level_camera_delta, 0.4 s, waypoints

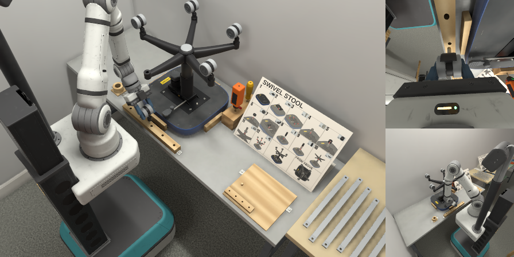R -198 1178 1008, 40 82 -41, 71 0 70, 46. Base. Camera 1965, 0 79 62, 100 0 0

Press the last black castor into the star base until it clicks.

R444351542500500500491 B500500500
